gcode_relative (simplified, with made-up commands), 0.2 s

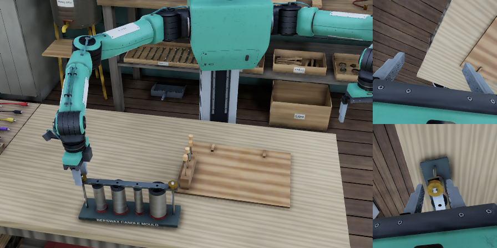R 710 -561 937, 0 1 -100, -97 23 0, 41. L 622 356 1048, 0 0 -100, 0 -100 0, 110. Camera 1808 -307 1923, -81 6 -59, 8 100 -1

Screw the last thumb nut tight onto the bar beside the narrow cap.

T1 G91 G1 X0.2 Y0.8 Z0.1 A0.0 B-0.1 C23.0 S41.4
T2 G91 G1 X0.0 Y-0.1 Z0.0
